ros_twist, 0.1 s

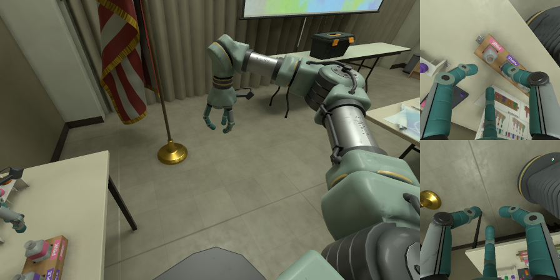R 532 -353 284, 0 0 -100, -54 84 0, 35, tips 0 -26 146, 22 13 146, -22 13 146. L 536 278 205, 0 0 -100, -48 -88 -1, 49, tips 0 33 149, 28 -16 149, -28 -16 149. Base. Camera 100 -45 661, 66 -40 -64, -52 -86 0

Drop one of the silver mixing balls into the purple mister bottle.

right_twist: {linear: {x: 0.000, y: 0.000, z: 0.000}, angular: {x: 0.00, y: 0.00, z: 0.00}}
right_gripper: {position: 0.035}
right_thumb: {thumb_x: 0.000, thumb_y: 0.000, thumb_z: 0.000}
right_index: {index_x: 0.000, index_y: 0.000, index_z: 0.000}
right_middle: {middle_x: 0.000, middle_y: 0.000, middle_z: 0.000}
left_twist: {linear: {x: 0.000, y: 0.000, z: 0.000}, angular: {x: 0.00, y: 0.00, z: 0.00}}
left_gripper: {position: 0.133}
left_thumb: {thumb_x: 0.000, thumb_y: 0.123, thumb_z: -0.022}
left_index: {index_x: 0.110, index_y: -0.065, index_z: -0.023}
left_middle: {middle_x: -0.107, middle_y: -0.065, middle_z: -0.023}
cmd_vel: {linear: {x: 0.000, y: 0.000}, angular: {z: 0.00}}
